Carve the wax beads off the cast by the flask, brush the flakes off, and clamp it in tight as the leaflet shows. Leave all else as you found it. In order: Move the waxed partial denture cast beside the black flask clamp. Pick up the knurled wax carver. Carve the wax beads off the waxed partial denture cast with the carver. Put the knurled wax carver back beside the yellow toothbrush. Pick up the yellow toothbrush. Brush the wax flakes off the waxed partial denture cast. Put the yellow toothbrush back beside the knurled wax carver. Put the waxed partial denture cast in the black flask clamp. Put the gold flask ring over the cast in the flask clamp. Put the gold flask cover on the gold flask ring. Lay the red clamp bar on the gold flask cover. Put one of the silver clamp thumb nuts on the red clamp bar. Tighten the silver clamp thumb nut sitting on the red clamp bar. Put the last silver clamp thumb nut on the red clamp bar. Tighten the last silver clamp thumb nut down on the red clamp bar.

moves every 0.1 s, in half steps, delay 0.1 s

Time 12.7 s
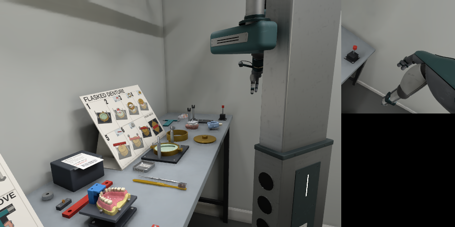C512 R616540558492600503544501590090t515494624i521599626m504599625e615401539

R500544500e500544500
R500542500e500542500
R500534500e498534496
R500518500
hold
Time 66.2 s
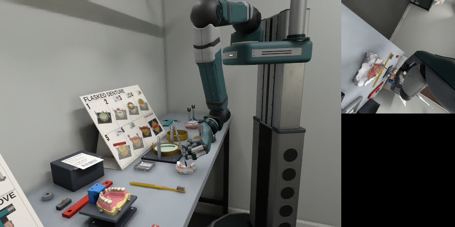C512 R506571419408535482522510403000t518537606i519553608m507545563e530460437

R500506500
R502506500
R502504502
R500502506
R498500508502502500500
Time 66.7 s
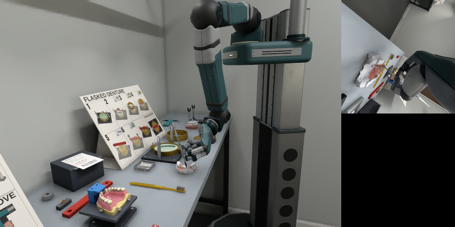C512 R505572420408535483522510403000t518537607i519552608m507545563e530461437

R497498510508498504500
R495496510512496509500
R495496510513496511500
R495496510514496509500
R498498506510498507500
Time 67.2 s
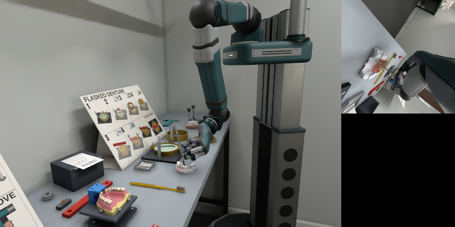C512 R505571422406531483524521405000t518537607i519552608m507545562e529460438

hold
R500500500500500500500
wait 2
R502498498496502498500
R504498494492502494500
R504496492488504491500
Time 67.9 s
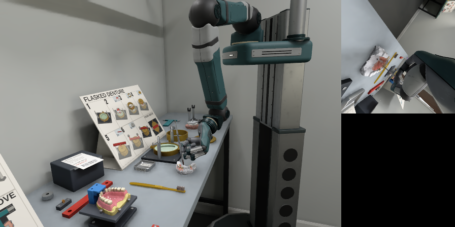C512 R505571422406531483524520405000t518537607i519552608m507545562e529460438

R505496490486504491500
R504496492488502493500
R504498496492502496500
R502502498
R502504498
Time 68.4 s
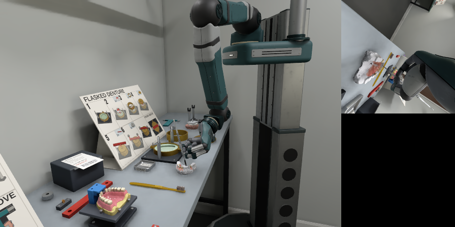C512 R506570420408535483522510403000t518537607i519552608m507545562e530460437

R502504498
R502504498
R500504500
R500506500
R500506500
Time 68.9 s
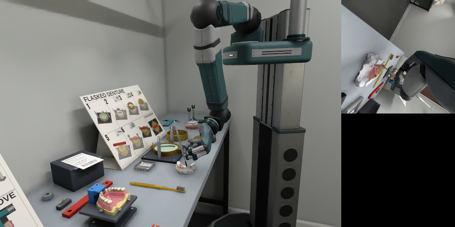C512 R506571420408535482522510403000t518537607i519552608m507545562e530461437

R500504500
R500502504
R498500508
R495498510508500504500
R495496510514496509500
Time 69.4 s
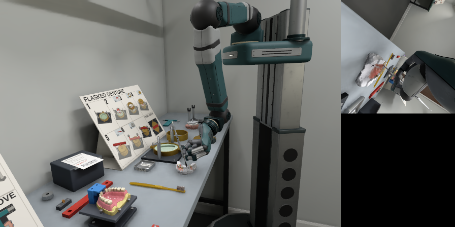C512 R506572421408535483522511403000t518537607i519552608m507545562e530461437

R496496508513496511500
R496496508514496509500
R496496506510498507500
hold
R500500502500500500500
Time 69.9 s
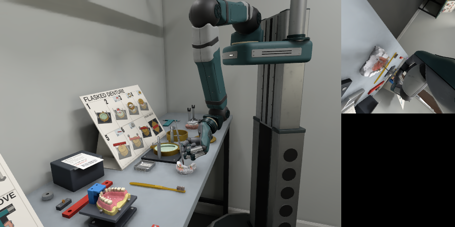C512 R504570422406530483524523406000t518537607i519552608m507545562e529460438

hold
R500500500
R500498494494502496500
R501496488488504493500
R501496488486504493500
R501498490490502495500
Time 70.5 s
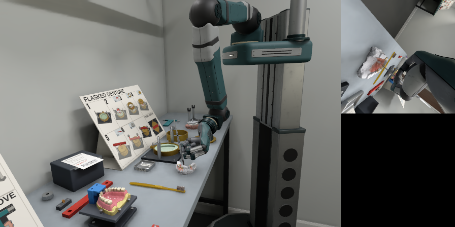C512 R505570421407532483523515404000t518537607i519552608m507545562e529460438

R500502494494500498500
R500504496
R500504498
R502504500
R502504500
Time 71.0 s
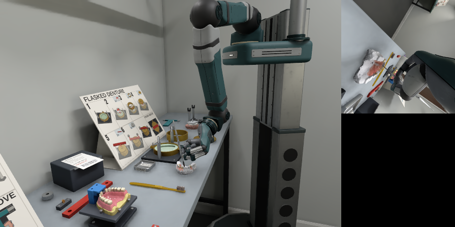C512 R505571420407533483523513403000t518537607i519552608m507545562e530461437

R500504500
R500504500
R500504502
R500502504
R500498508500502500500
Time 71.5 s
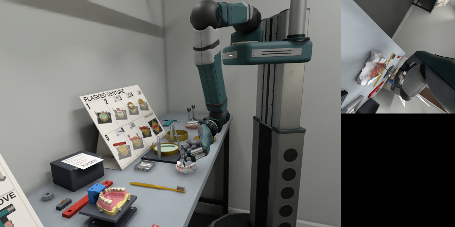C512 R505572420407533483523513403000t518537607i519552608m507545562e530462437

R499496510506500502500
R500494508510498505500
R500494508512496507500
R498494508512496507500
R498498506508498504500
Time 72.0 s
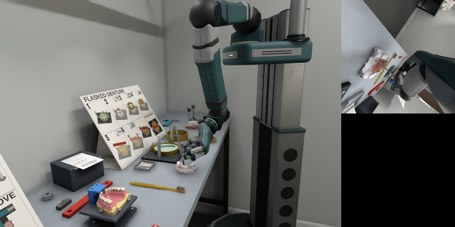C512 R505571422406530483524521405000t518537607i519552608m507545562e529460438

hold
R500500502
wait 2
R500498494494502496500
R501496488486504493500
R501496486486504493500
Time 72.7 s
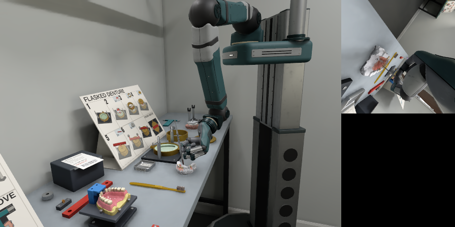C512 R504570422407531483524519405000t518537607i519552608m507545562e529460438

R501498488490502495500
R500500492
R500504496498500498500
R502504498
R502504500
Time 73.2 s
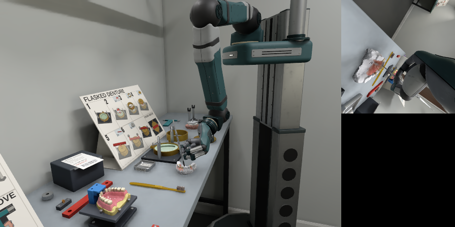C512 R504571419407533483523513403000t518537607i519552608m507545562e530460437

R500506500
R500506500
R500504500
R500504502
R500500504
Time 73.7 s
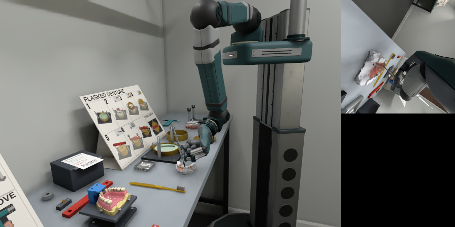C512 R505572419407534483523513403000t518537607i519552608m507545562e530462437

R500498508
R499496510504500504500
R499494510510498507500
R499494510512496507500
R499496510512496507500
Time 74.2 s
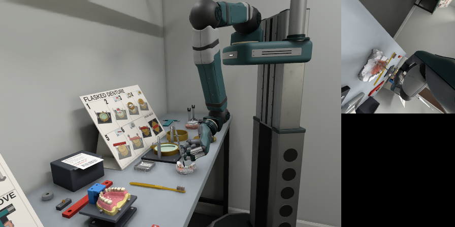C512 R505571421407531483523518404000t518537607i519552608m507545562e529460438

R500498508508498504500
hold
hold
hold
R495498490494500500500
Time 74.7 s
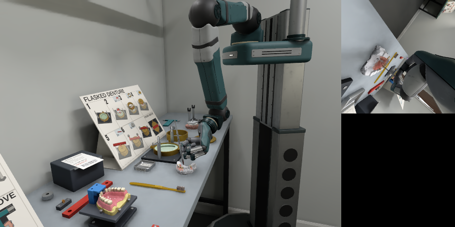C512 R504571423406530483524522406000t518537607i519552608m507545562e529460438

R491496479490502499500
R493498484
R496502492498500500500
R500504498
R500506500
